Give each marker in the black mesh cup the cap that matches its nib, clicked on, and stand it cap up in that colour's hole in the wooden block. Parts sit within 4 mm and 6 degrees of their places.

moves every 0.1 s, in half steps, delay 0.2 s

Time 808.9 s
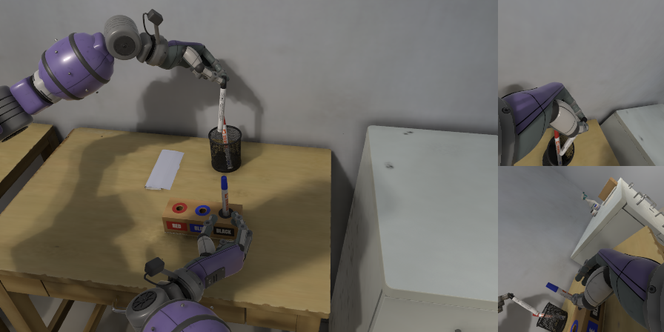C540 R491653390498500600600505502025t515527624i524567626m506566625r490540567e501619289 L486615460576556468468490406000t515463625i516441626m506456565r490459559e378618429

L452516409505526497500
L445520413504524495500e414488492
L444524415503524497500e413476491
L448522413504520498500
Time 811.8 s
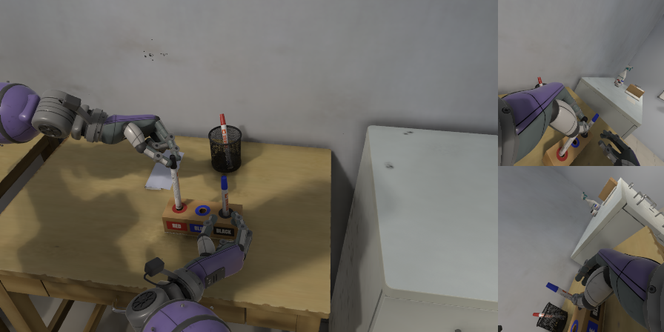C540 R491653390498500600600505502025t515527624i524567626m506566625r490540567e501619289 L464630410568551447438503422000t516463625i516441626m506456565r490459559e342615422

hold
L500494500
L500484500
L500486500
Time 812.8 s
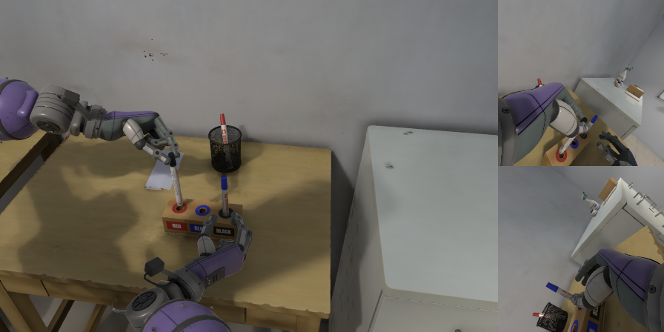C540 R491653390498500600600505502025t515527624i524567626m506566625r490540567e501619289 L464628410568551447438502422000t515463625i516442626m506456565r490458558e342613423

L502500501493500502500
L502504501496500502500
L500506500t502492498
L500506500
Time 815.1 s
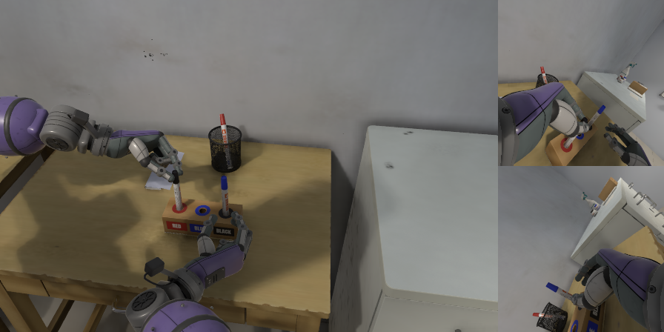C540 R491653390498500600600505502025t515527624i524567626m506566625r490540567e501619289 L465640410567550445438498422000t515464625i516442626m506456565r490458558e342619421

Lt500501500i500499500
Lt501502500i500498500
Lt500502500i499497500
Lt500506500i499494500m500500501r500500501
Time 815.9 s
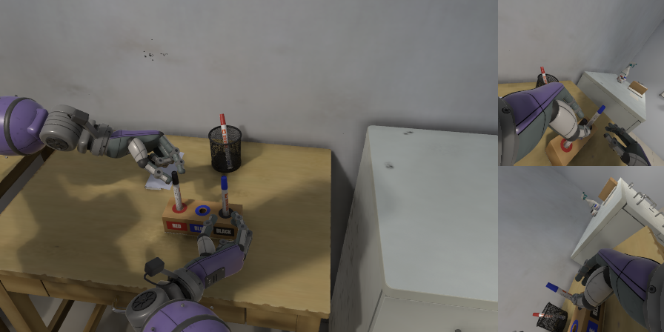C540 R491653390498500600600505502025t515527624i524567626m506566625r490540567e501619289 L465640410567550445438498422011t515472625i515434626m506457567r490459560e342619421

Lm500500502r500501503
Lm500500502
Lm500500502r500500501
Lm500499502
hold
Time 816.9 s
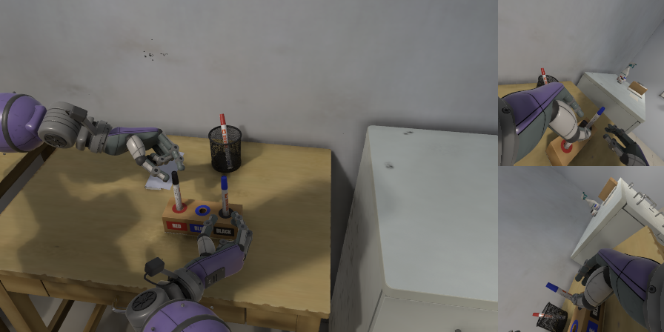C540 R491653390498500600600505502025t515527624i524567626m506566625r490540567e501619289 L464637410567550445438498422014t515473625i515433626m507457573r490460566e341617421

L509478545491478516500
L511492552489474519500
L511498552487472518500
L511498552487472518500
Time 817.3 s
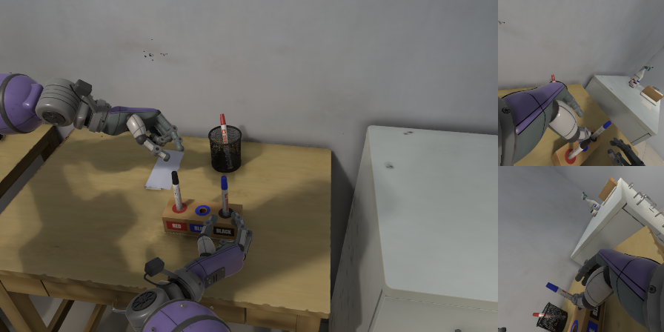C540 R491653390498500600600505502025t515527624i524567626m506566625r490540567e501619289 L464631420569554452451486414014t515473625i515433626m507457574r490460566e344614424

L511498552487472521500
L511496552487472521500
L511498549487472521500
L511498549487472521500
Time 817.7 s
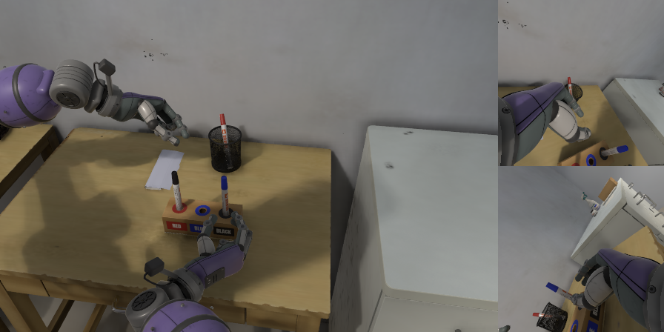C540 R491653390498500600600505502025t515527624i524567626m506566625r490540567e501619289 L466631430570559460469474409014t515473625i515433626m507457574r490460566e351618425

L511498549487472521500
L512496550489470519500
L512498550489470519500
L512498547487472521500
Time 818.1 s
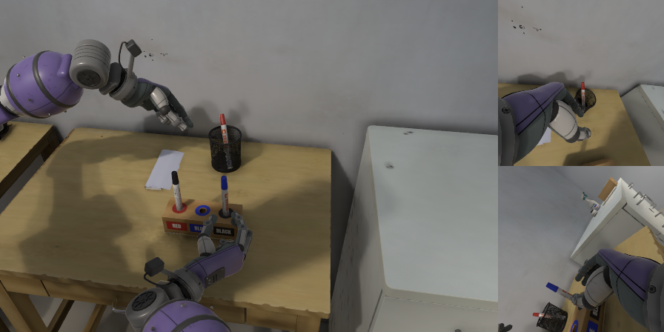C540 R491653390498500600600505502025t515527624i524567626m506566625r490540567e501619289 L469630442568566469496461408014t515473625i515433626m507457574r490460566e366620427

L512498550487472521500
L512496550487472521500
L511498549487472521500
L511496552490472521500
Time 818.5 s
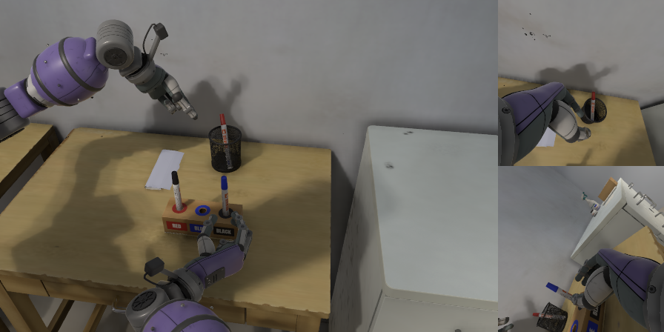C540 R491653390498500600600505502025t515527624i524567626m506566625r490540567e501619289 L471630453563573475521453414014t515473625i515433626m507457574r490460566e380618429

L513498553490472521500
L513498553489470519500
L514498554487470521500
L515500553489472519500
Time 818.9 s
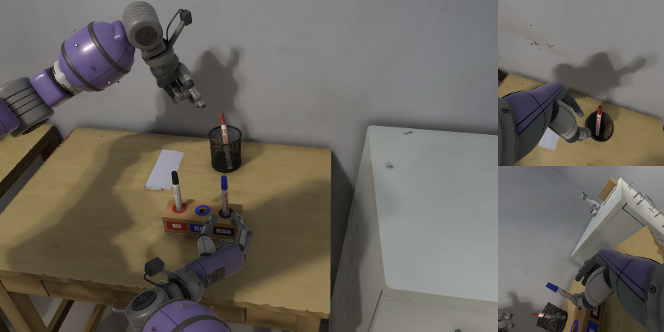C540 R491653390498500600600505502025t515527624i524567626m506566625r490540567e501619289 L473630464556580481545451425014t515473625i515433626m507457574r490460566e394611428

L521510547490476518500
L523524535493480515500
L523532517496488507500
L521534503500494503500
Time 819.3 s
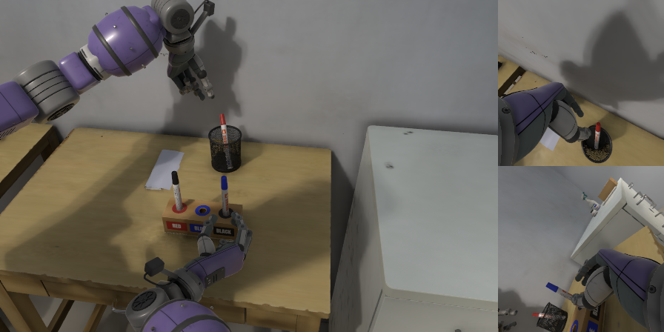C540 R491653390498500600600505502025t515527624i524567626m506566625r490540567e501619289 L477632474549586483563452439014t515473625i515433626m507457574r490460566e411601423

L511524499
hold
hold
hold
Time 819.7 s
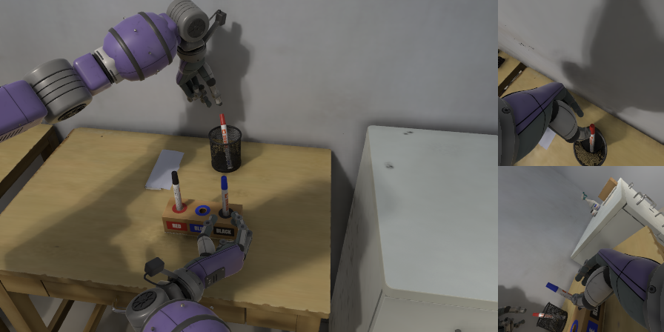C540 R491653390498500600600505502025t515527624i524567626m506566625r490540567e501619289 L480637474548586484565453440014t515473625i515433626m507457574r490460566e415601421

hold
L507514498502504494500
L511528496505508488500
L514532496503506490500
L517530496501504493500t500495500i500503500
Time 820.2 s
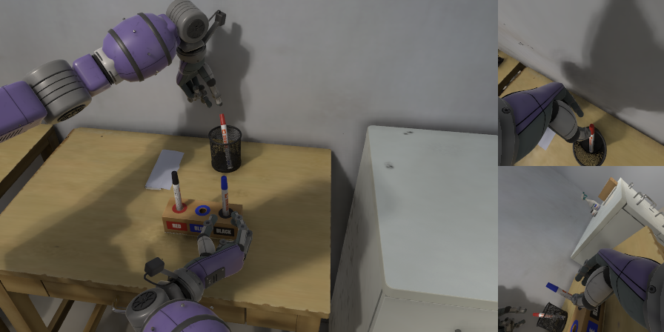C540 R491653390498500600600505502025t515527624i524567626m506566625r490540567e501619289 L481639474550585484563452439014t515473625i515433626m507457574r490460566e412604422

L518528494501502496500t500493499i500506500
L515526495t500493499
Lt500494500i501506500
Lt500496500i501506500
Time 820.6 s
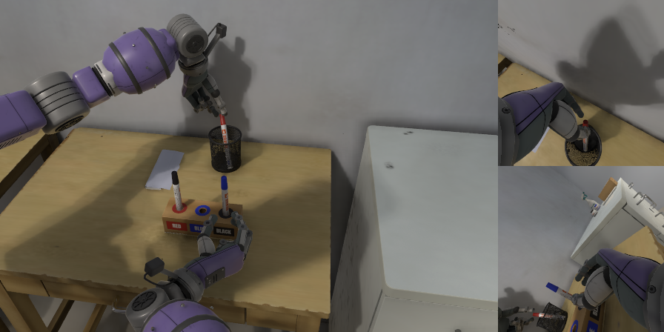C540 R491653390498500600600505502025t515527624i524567626m506566625r490540567e501619289 L484645473553583484559450436007t515469625i515437626m507457574r490460566e413608421

L500500500t500496500i501506500
Lt500499500i500503500
Lt500494498i500505498m500500499
Lt501492497i501507497m500500497r500500497
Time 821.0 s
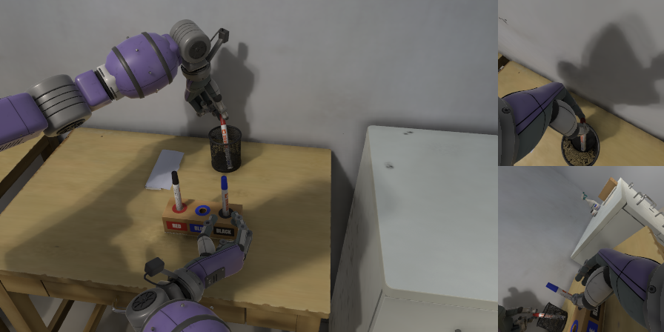C540 R491653390498500600600505502025t515527624i524567626m506566625r490540567e501619289 L485646472553583484559450436001t515465625i516442626m507457574r490460566e413608421

Lt500490497i501508497
Lm500500497r500500497
Lt500492498m500500497r500500497
Lm500500497
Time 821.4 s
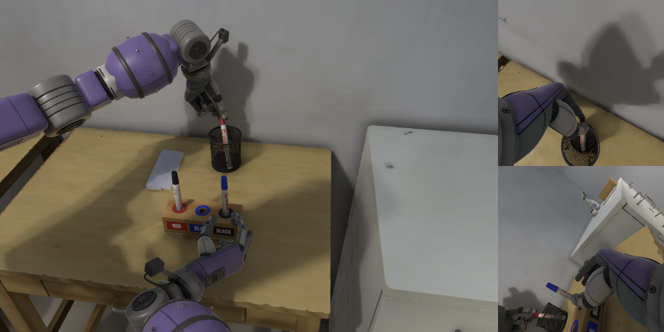C540 R491653390498500600600505502025t515527624i524567626m506566625r490540567e501619289 L485646472553583484559450436000t515464624i516442626m507457571r490460563e413608421

L500492500502502501500m500500497r500500497
L501478498503504500500
L501462496508508499500t501492498m500500497r500499498
L502454491516512500500e481492513
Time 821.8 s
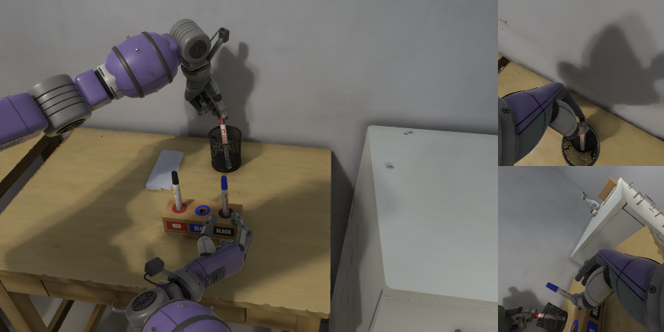C540 R491653390498500600600505502025t515527624i524567626m506566625r490540567e501619289 L485644472553583484558451435000t515464624i516442626m507456568r490460560e413607421

L503450487521516503500
L505448485524520502500
L505446485524520502500
L505448485524520502500
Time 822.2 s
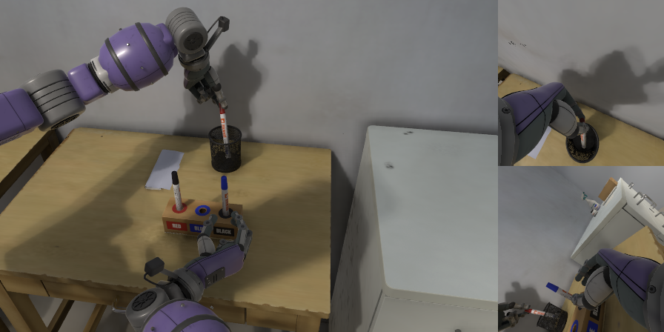C540 R491653390498500600600505502025t515527624i524567626m506566625r490540567e501619289 L485635470551585490552460425000t515464625i516442626m507456566r490459558e410606423

L505446485524520502500
L503446487524520502500
L505446485523520501500
L504448483524522500500
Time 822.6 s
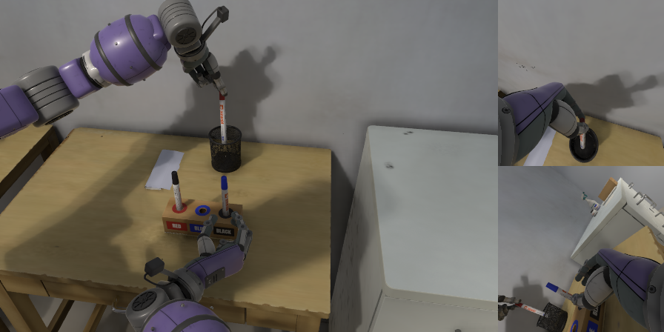C540 R491653390498500600600505502025t515527624i524567626m506566625r490540567e501619289 L486623467549587499539477411000t515464625i516442626m507456566r490459558e406605425

L499462473520526499500
L494480458511532499500e461504514
L490492447507536498500e456508515
L491498443505538497500e456512512
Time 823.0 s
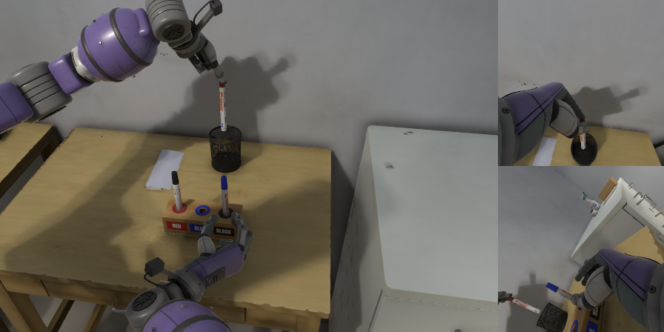C540 R491653390498500600600505502025t515527624i524567626m506566625r490540567e501619289 L486615463549587503525490404000t515464625i516442626m507456566r490459558e403604427

L490504438505538497500
L489510433504538498500
L489514427503538497500
L489516424503538497500
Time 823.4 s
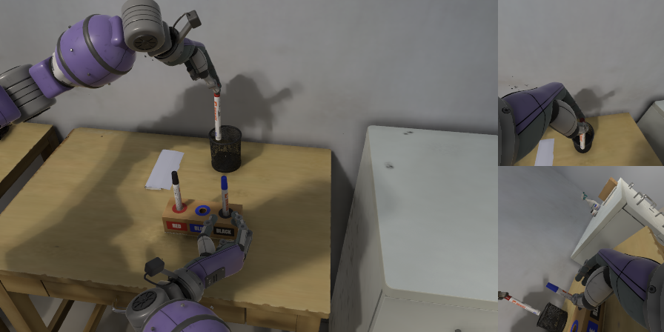C540 R491653390498500600600505502025t515527624i524567626m506566625r490540567e501619289 L484615450550586494498494400000t515464625i516442626m507456566r490459558e393607429

L489518424503538497500
L487518426504538498500
L487520420504536498500
L486520412501532498500e476508500
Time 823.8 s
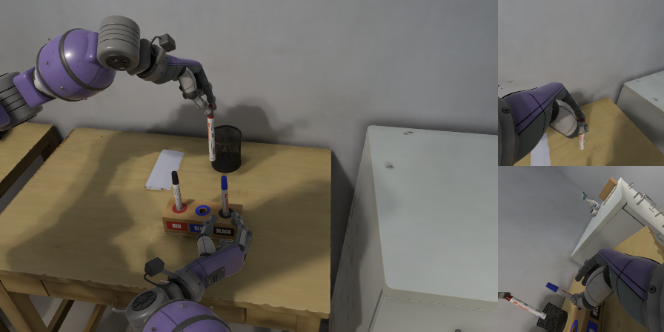C540 R491653390498500600600505502025t515527624i524567626m506566625r490540567e501619289 L482618434549586483471498404000t515464625i516442626m507456566r490459558e385611430

L486518412501522498500e490506499
L486516415e505510497
L490520428
L495526456t502492498m500499499r500499499
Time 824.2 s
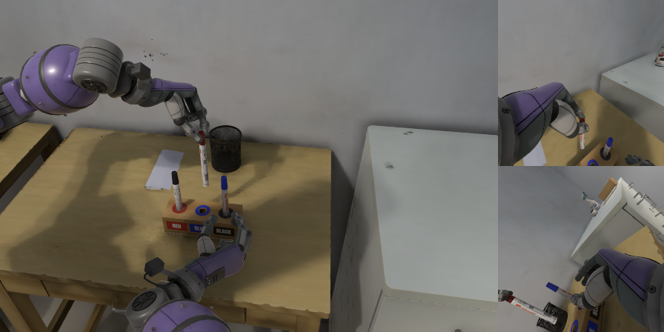C540 R491653390498500600600505502025t515527624i524567626m506566625r490540567e501619289 L478623413546586476452500412000t515464625i516442626m507456566r490459558e381614430

L497524482
L498512496
L500502500500502500500
hold
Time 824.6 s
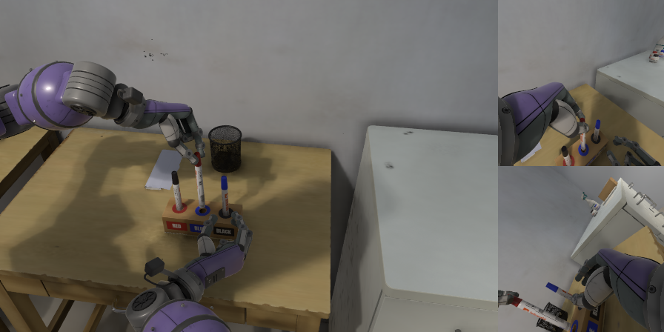C540 R491653390498500600600505502025t515527624i524567626m506566625r490540567e501619289 L477627407546586475452500412000t515464625i516442626m507455565r490458558e382616429

hold
hold
hold
L500506500
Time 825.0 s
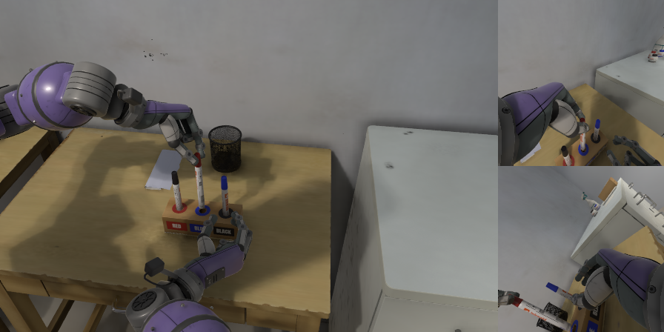C540 R491653390498500600600505502025t515527624i524567626m506566625r490540567e501619289 L478627407545586475452500412000t515464625i516442626m507455565r490458558e381616429

L501512498500498500500
L501512498
L500510500
L498510499
